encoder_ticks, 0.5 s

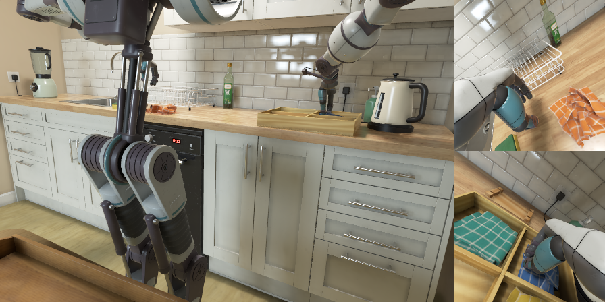R joints 109 57 -123 96 54 -38 63, 758 -370 966, 1 -1 -100, 100 -2 1, 0, tips 21 45 154, 29 63 155, 6 67 155. L joints 120 82 -121 97 79 -43 20, 659 593 1073, 0 1 -100, -100 0 0, 45, tips 22 -25 153, 30 -91 154, 5 -91 155. Torso joints 552. Base. Camera -654 -606 1128, 86 45 -25, 47 -88 3
3284,2697,644,3138,2667,1611,2761,0,21,45,154,29,63,155,6,67,155,3417,2982,676,3148,2946,1555,2275,45,22,-25,153,30,-91,154,5,-91,155,552,0,0,2048

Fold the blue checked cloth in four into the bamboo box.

3308,2702,639,3151,2687,1599,2748,0,25,76,141,29,43,146,7,57,149,3417,2981,676,3148,2946,1555,2275,46,22,-25,153,30,-91,154,5,-91,154,552,0,0,2048
